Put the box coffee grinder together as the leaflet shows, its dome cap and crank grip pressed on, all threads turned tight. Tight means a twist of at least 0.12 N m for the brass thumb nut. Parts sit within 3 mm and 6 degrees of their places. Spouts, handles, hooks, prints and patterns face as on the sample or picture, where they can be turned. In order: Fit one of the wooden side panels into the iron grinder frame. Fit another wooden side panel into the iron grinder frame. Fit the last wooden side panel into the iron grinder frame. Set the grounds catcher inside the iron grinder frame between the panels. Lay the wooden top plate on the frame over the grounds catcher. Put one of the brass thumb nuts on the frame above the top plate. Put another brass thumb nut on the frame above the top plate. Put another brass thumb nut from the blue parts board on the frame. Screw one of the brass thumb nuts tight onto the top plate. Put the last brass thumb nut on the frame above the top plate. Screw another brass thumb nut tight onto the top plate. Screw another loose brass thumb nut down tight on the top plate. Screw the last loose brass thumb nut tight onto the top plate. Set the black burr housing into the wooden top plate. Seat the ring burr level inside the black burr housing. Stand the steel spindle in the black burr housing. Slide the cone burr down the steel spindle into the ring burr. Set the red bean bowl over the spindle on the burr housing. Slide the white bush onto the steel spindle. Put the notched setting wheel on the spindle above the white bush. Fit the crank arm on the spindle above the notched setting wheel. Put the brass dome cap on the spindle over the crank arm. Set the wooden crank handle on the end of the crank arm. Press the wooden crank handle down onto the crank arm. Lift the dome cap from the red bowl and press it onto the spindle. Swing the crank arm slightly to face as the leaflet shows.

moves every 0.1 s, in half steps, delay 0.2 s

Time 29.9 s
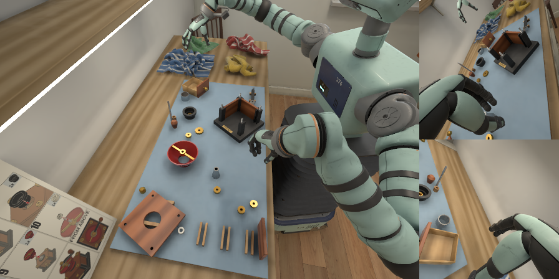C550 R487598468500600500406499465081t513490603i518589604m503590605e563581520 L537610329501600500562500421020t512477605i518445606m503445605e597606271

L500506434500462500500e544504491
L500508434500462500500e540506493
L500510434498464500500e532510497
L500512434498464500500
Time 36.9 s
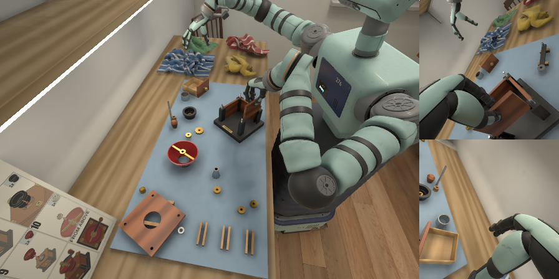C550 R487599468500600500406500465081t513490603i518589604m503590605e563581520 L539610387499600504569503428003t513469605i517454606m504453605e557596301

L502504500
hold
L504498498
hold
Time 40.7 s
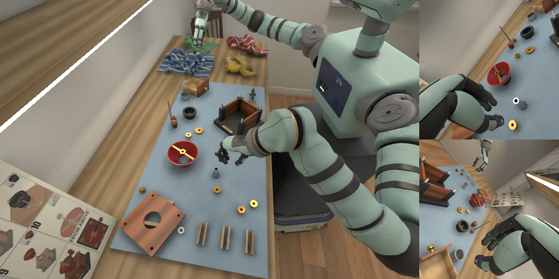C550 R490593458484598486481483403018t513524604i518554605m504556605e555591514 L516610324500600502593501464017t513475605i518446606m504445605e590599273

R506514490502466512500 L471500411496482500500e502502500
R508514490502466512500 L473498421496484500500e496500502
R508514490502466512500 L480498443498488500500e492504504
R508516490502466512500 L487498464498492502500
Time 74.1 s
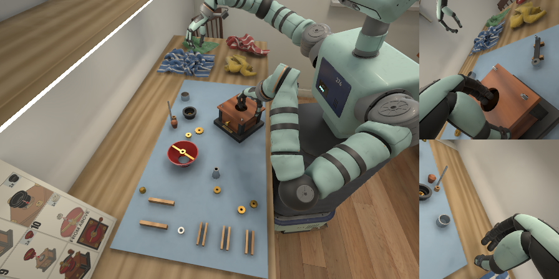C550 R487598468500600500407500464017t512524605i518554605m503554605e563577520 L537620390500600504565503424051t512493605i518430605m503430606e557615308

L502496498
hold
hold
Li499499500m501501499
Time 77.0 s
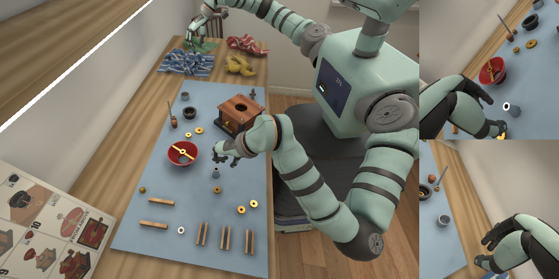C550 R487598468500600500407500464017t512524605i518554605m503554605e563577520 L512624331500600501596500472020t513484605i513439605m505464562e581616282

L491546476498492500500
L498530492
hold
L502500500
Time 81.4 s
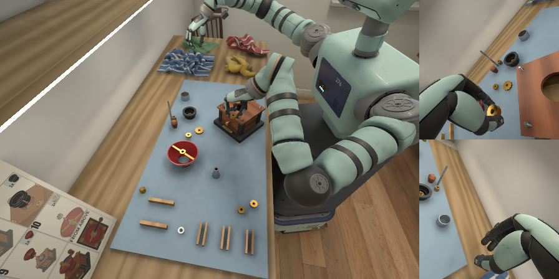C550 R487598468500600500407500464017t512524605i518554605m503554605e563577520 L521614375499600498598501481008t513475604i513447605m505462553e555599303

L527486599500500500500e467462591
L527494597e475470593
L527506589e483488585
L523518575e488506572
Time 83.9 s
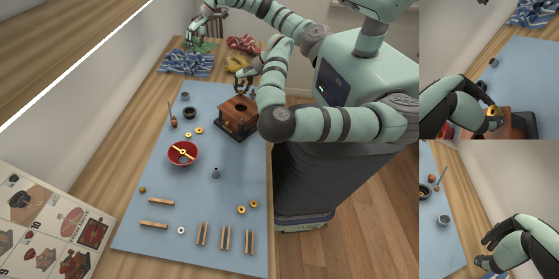C550 R487598468500600500407500464017t512524605i518554605m503554605e563577520 L531618414498600497598502481008t513476604i513446606m505463556e544588338

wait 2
Lt501496499i500504499
Lt500499500i500501500
Lt500501500i500499500
Lt500501500i500499500
Lt500502500i500498500
Lt500503500i500497500
Lt500503500i500497500
Lm500500502
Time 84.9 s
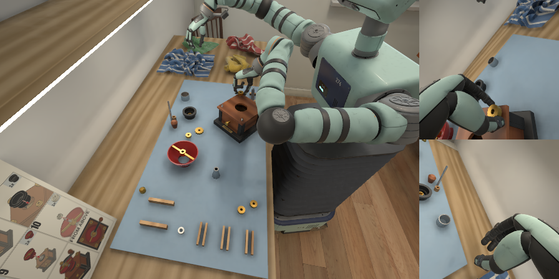C550 R487598468500600500407500464017t512524605i518554605m503554605e563577520 L531619414498600497598502481011t513477605i513444606m505463556e544589338

Lm500500504
Lm500500505
L504494500t500501500i500498500m500500504
L502480498t500502500
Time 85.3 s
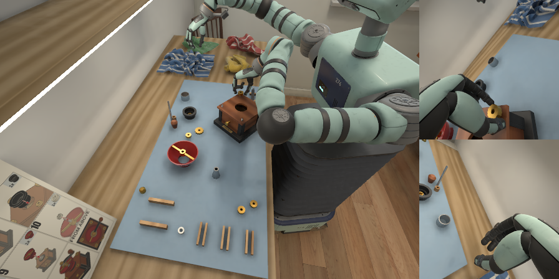C550 R487598468500600500407500464017t512524605i518554605m503554605e563577520 L531619414498600497598502481015t513480605i513442606m505463557e544589338

L502462494500502500500e500486496
L503448474500508500500t500503500i500498500m500500501e503484476
L504442452500514500500e506488450
L505456424500522500500e511516422
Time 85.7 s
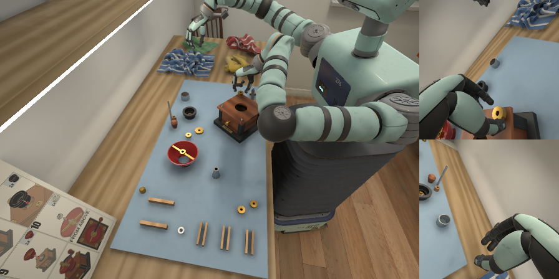C550 R486598468500600500407500464017t512524605i518554605m503554605e563577520 L531615414498600497598502481017t513481605i513440606m505463561e544587338

L507476404500528498500e521548403
L504492396500532498500e533568399
L504502394500532498500e545576402
L506512396500532498500e553582410
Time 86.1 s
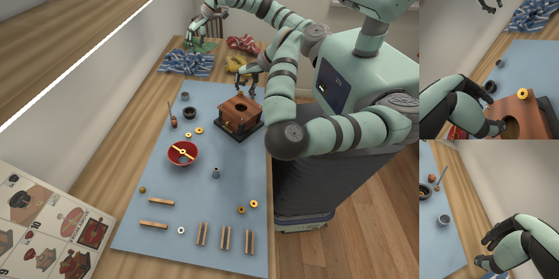C550 R487598468500600500407500464017t512524605i518554605m503554605e563577520 L532607399498600498594502465020t512483605i513438606m505463562e546589322

L506514396498532498500e561582420
L506518396498532498500e568578432
L507520398500530498500e572574442
L505524398500530498500e572568452
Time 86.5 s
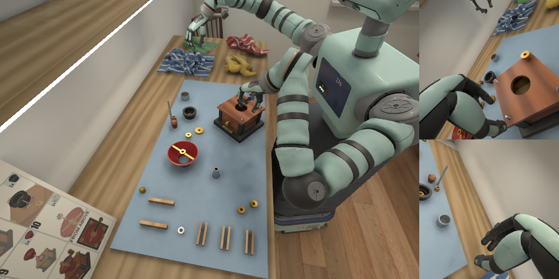C550 R487598468500600500407500464017t512524605i518554605m503554605e564577520 L532609376498600499582501443020t512483605i513438606m505463562e558606302

L505524398498532498500e571558462
L505526398498532498500e569550470
Re494508498 L505528398500530498500e563542476
L505532400500530498500e557534478
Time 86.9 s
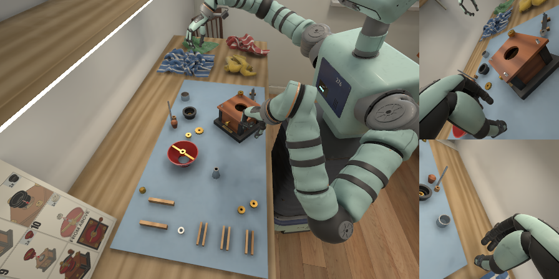C550 R487598468500600500407500464017t512524605i518554605m503554605e563577520 L533613356498600500569501427020t512483605i513438606m505463562e574621290

L505534402500530498500e549524482
L505538402498530498500e544518487
L505544406498528498500
L505548420500524500500e538508487
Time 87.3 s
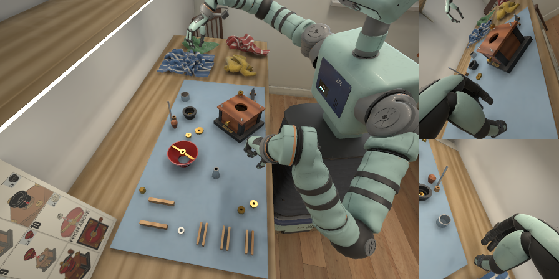C550 R487598468500600500407500464017t512524605i518554605m503554605e563578520 L534621332499600501547501412020t512483605i513438606m505463562e587629285

L506550436500520500500e530508491
L505544460498512498500
L501534482498506498500
L502518494498502500500
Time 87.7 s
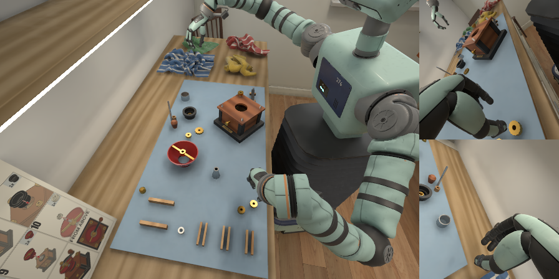C550 R487598468500600500407500464017t512524605i518554605m503554605e563578520 L534631314499600501530502405020t512483605i513438606m505463562e596631282

L502504500
hold
hold
hold
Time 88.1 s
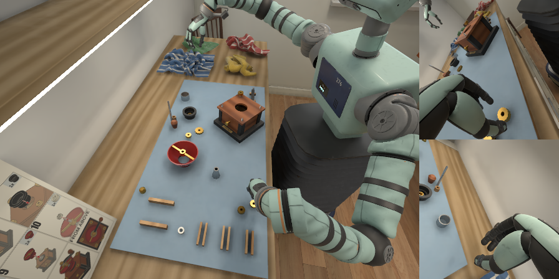C550 R487598468500600500407500464017t512524605i518554605m503554605e563578520 L534636311500600501527501404020t512483605i513438606m505463562e598633283

hold
L502496502
L502496504
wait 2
L502498500
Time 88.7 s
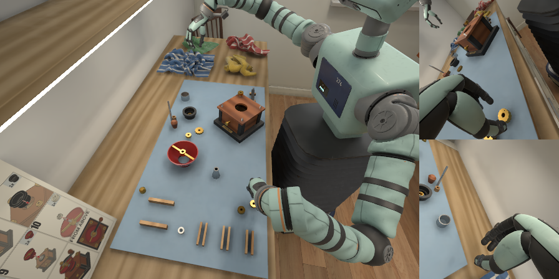C550 R487598468500600500407500464017t512524605i518554605m503554605e563578520 L534636312500600500527500404020t512483605i513438606m505463562e597633283

hold
L502504500
L502518500
L502526500t500494500i499506500
L502526500
L502520500t500494500i500507500
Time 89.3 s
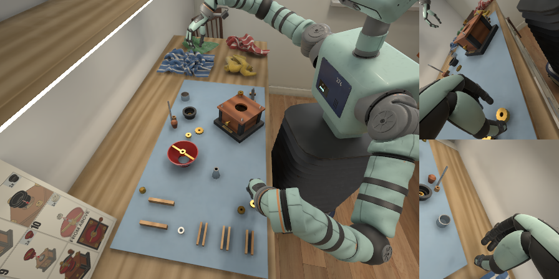C550 R487598468500600500407500464017t512524605i518554605m503554605e563578520 L534638312500600501527501404020t512483605i513438606m505463562e598635284

Lt500495500i501507500
Lt500495500i501507500
Li501508500
Lt501497499i501506498
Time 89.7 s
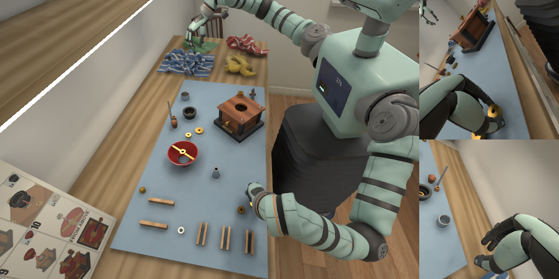C550 R487598468500600500407500464017t512524605i518554605m503554605e563578520 L534643312500600501527501404010t513477605i513445606m506463562e599638286

Lt501493497i501509496m500500498
Lt501488496i502512495m500500497
Li501510496
Lm500500497
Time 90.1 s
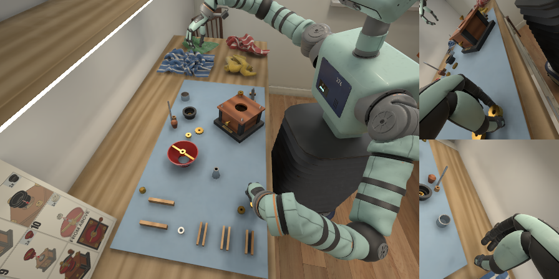C550 R487598468500600500407500464017t512524605i518554605m503554605e563578520 L534643312500600500527500404009t513477605i513448606m506463562e599638286

hold
Lm500500497
L502488500
L502470502e490486492
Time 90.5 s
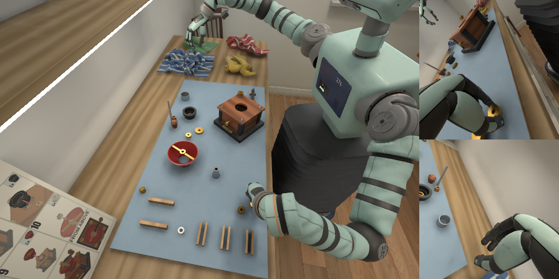C550 R487598468500600500407500464017t512524605i518554605m503554605e563578520 L534643312500600500527500404008t513476604i513448605m506463558e599638286

L505450516500496500500m500500498e484478489
L507434536500492500500e481468485
L512428560500486500500e478468489
L515432578500482500500m500500498e472474495
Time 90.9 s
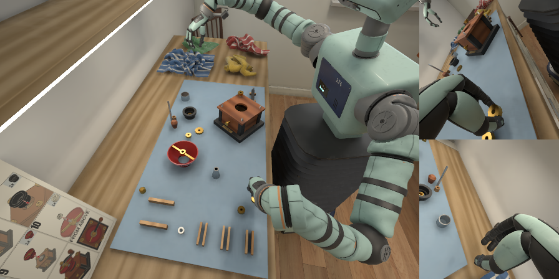C550 R487598467500600500407500464017t512524605i518554605m503554605e563578520 L534637313500600500529500404008t512476604i513448605m506463556e597635284

L517442589502480500500e466478501
L517452597502476500500e460478505
L517458599502476500500e454474512
L517462601502476500500e447470516
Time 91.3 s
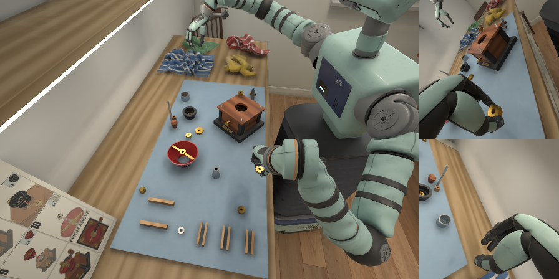C550 R487598468500600500407500464017t512524605i518554605m503554605e563578520 L538622332500600500543500410008t512476604i513448605m506463554e592628282

L518464603502476502500e437462522
L520468605502476502500e429456528
L520472605502474500500e423448537
L518476605502474500500e420440549
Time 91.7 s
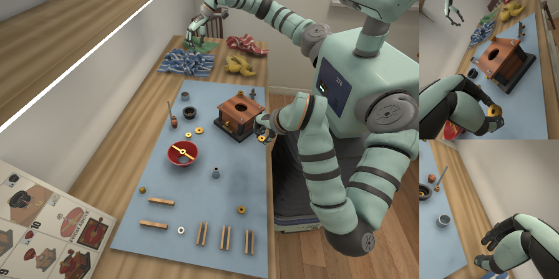C550 R487598468500600500407500464017t512524605i518554605m503554605e563578520 L541614354500600499559499419008t512476604i513448605m506463553e580620285

L518478607502476502500e418436563
L520484607502476500500e421434577
L519496601502476500500e431444584
L517510593502478502500e443460584
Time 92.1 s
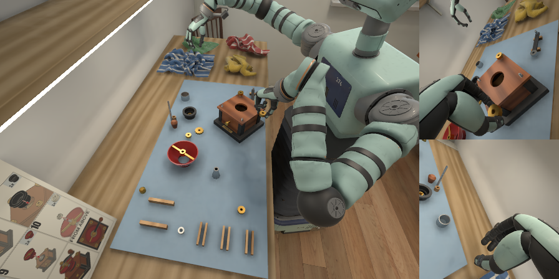C550 R486598468500600500407500464017t512524605i518554605m503554605e563578520 L544611374500600499572499430008t512476604i513448605m506463553e562605295

L514520570504484502500e464486567
L509528538504492500500e485514539
L506522514502496500500e497524516
L504510502e500516506
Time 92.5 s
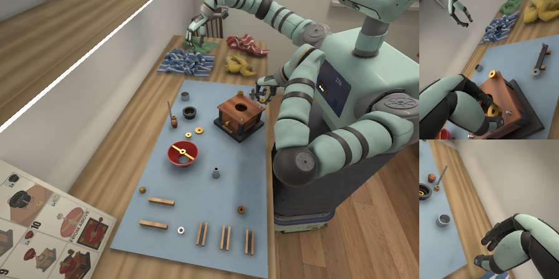C550 R486598468500600500407500464017t512524605i518554605m503554605e563578520 L548614395500600499582500443008t512476604i513448605m506463553e550595312

hold
hold
L502496500t502488497m500499499
L502498500
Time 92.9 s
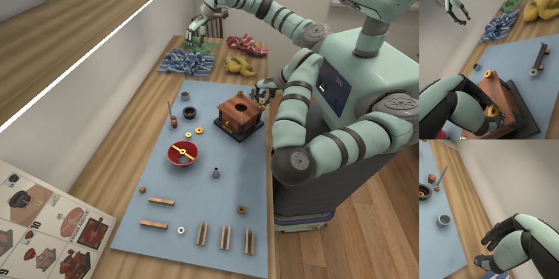C550 R487598468500600500407500464017t512524605i518554605m503554605e563578520 L548616396500600500583500444008t512476604i513448605m506463553e550597315

L502502498
L502506498498500498500
L502508498
L502506498
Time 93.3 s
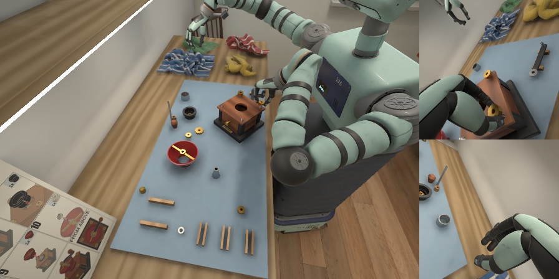C550 R487598468500600500407500464017t512524605i518554605m503554605e563578520 L548617396500600500583500444008t513476604i513448605m506462552e550598315

L504506498
L502504498
L502500500
hold
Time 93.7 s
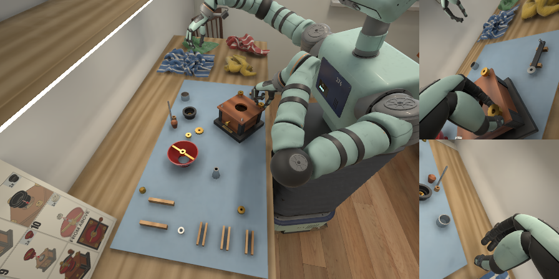C550 R487598468500600500407500464017t512524605i518554605m503554605e563578520 L548619396501600499583499444009t513476604i513448605m506462552e550599315

hold
Lt501491498i501508498
Lt500497499i500503499
Lt500501500i500499500
Lt500501500i500499500
Lt500501500i500498500
Lt501502500i500498500
Lt501503500i500497500
hold
Lt500501500i500497500m500501503
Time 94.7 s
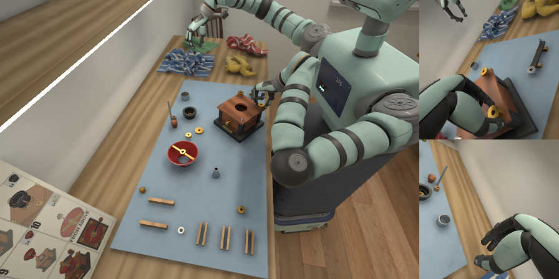C550 R487598468500600500407500464017t512524605i518554605m503554605e563578520 L548619396501600499583499444013t512479605i513446605m506462552e550599315

Lt500499500m500501505
L502494498t500501500i500497500
L502480498i500497500m499500505
L502462494i500497500m499500505
L497448476500496500500t500502500i500497500e505464480
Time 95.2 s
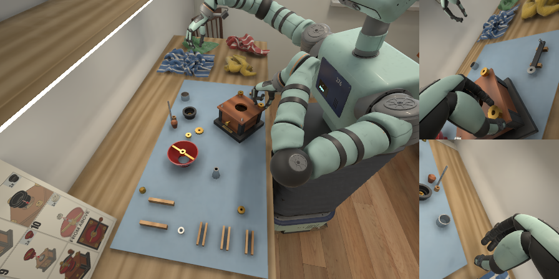C550 R487598468500600500407500464017t512524605i518554605m503554605e563578520 L548619396501600499583499444015t513481605i513442605m506463556e550599315

L492442452500494500500t500502500m500500502e517464457
L486456426500490500500m500500502e532482433
L479478407500486500500e547506416
L477496397500484502500e561524414
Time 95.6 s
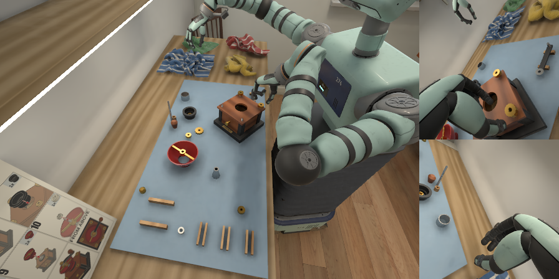C550 R487598468500600500407500464017t512524605i518554605m503554605e563578520 L546609391501600499584499446019t513483605i513438605m505463561e551591310

L477508397500484500500e567536420
L477514399498486500500e572542428
L477518401498486500500e576544435
L477522401500484500500e578544445
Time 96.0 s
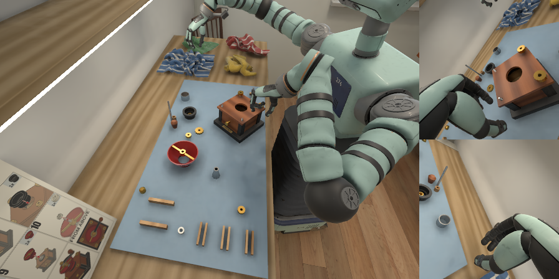C550 R486598468500600500407500464017t512524605i518554605m503554605e563578520 L542607372500600500589500455020t513483605i513438605m505463562e564594291

L477526399498484502500e578548453
L477528399498484500500e575548463
L477530401498484500500e569546474
L479534403498484500500e563550484
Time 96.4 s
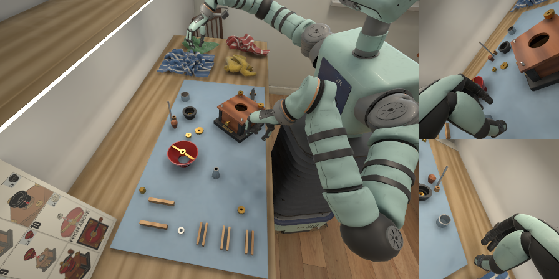C550 R487598468500600500407500464017t512524605i518554605m503554605e563578520 L535612348500600500594500466020t513483605i513438605m505463562e581604279

L479538405498486500500
L477542407500486502500
L479548409500486502500e542556507
L483552421498486500500e532556513
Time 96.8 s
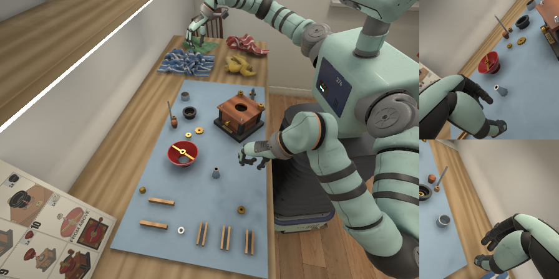C550 R487598468500600500407500464017t512524605i518554605m503554605e563578520 L530620326500600500597500476020t513483605i513438605m505463562e596614274

L486556438498488500500e525552517
L491548462e517542517
L497536482e511532516
L502518494498498500500e502518510
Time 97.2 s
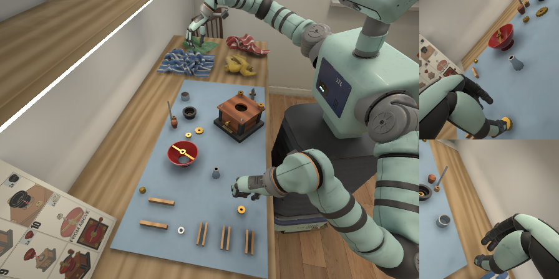C550 R487598467500600500407500464017t512524605i518554605m503554605e563578520 L526629311500600501599500485020t513483605i513438605m505463562e604625276

L502506500
hold
hold
L502510500
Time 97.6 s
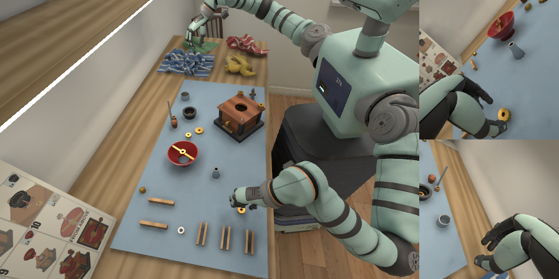C550 R487598468500600500407500464017t512524605i518554605m503554605e563578520 L525636307500600500599500487020t513483605i513438605m505463562e606630278

L502524500t500497500i500503500
L502528500t500495500i500505500
L504524502t500495500
L504512500t500495500i500505500
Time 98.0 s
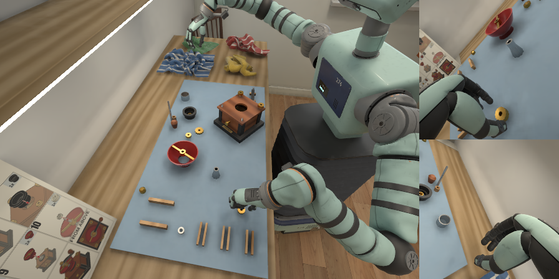C550 R487598468500600500407500464017t512524605i518554605m503554605e563578520 L525639307500600500599500487020t513483605i513438605m505463562e607632279

L502502500t500496500i500505500
Lt500496500i500505500
Lt500496500i500505500
Lt500500499i500502500
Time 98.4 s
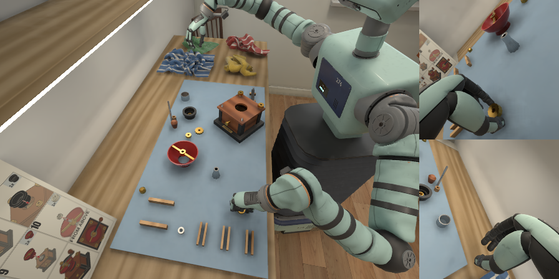C550 R487598468500600500407500464017t512524605i518554605m503554605e563578520 L525643307500600500599500487011t513477605i513444605m505463562e608634280

Lt500496499i500505499m500500499
Lt500492498i501509497m500500497
Lt501489497i502511496
Lm500500497
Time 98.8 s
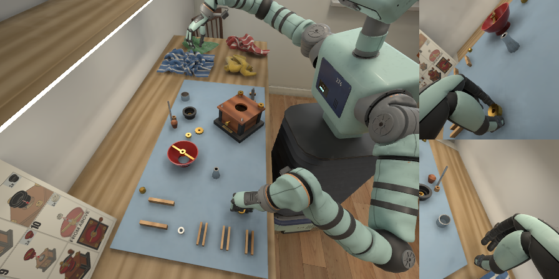C550 R487598468500600500407500464017t512524605i518554605m503554605e563578520 L525643307500600500599500487009t513476604i513445606m505463562e608634280

Lt501488497i501510497m500500497
R504494500t500502500i499498500m500498500 L502494502i501510497
R506480498t501504499m501500500 L502478502m500500497
R510464492498498498500t501509498i499496499m500498500 L502460506t501489497i502511497
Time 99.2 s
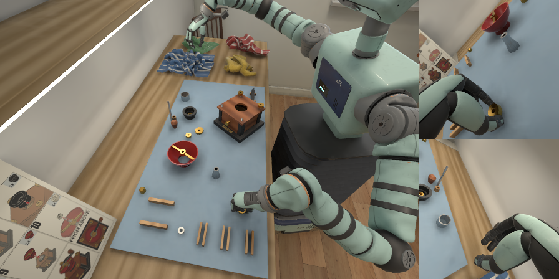C550 R487598468500600500407500464017t512524605i518554605m503554605e563578520 L525643307500600500599500487008t513475604i513447605m505463559e608634280

R527456471496492496500t500502500i500499500m500501500 L503440522500504500500e471462485
R544458448494486494500t500504499i500497499m500499500 L505426542500508500500m500500498e459452485
R558474432492482492500t500496501i501501501 L506426564500510500500e450444488
R565494422490482490500 L507432582500510500500e442442492
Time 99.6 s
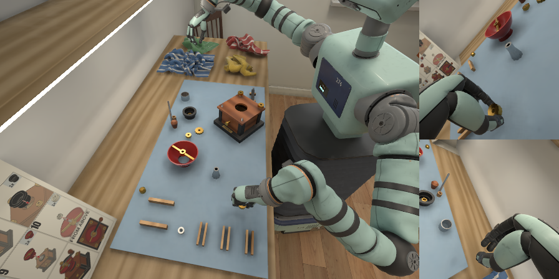C550 R488593466501600499407501462010t513530604i517551605m503553605e562576519 L525637308500600500599500487007t513475604i513447605m505463556e605628278

R567508420490480488500 L507442592500512500500m500499498e436448502
R567518420488480488500 L507450598502514500500e430454512
R567524420486480490500 L507456602502516502500e427460522
R567528422488480490500 L510462604502516502500e423464533
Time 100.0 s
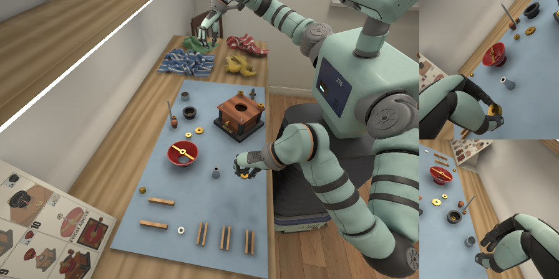C550 R501590450508600494413504451012t513528604i518552606m504553605e561574517 L526622323500600499598500479007t513475604i513447605m505463554e593616276

R567530422488480490500 L510464606502516500500e419466543
R567534422486480490500 L508468606502516500500e418470553
R565538424486480490500 L508476608502516500500e422474561
R564544426486482492500 L510484608502516500500e426482569
